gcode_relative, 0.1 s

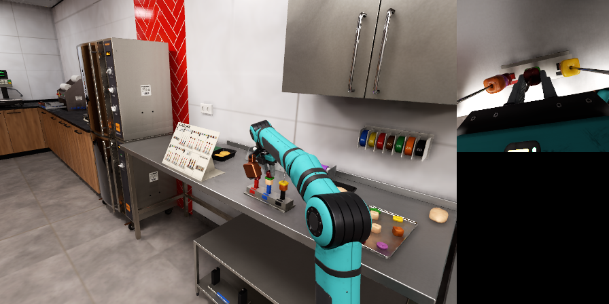R 372 636 148, 34 6 -94, 17 -99 0, 29. Base. Camera -396 -180 602, 52 80 -31, 84 -55 1

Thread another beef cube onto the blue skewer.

G91 G1 X0.0 Y0.0 Z0.0 A0.0 B0.0 C0.0 S46.3
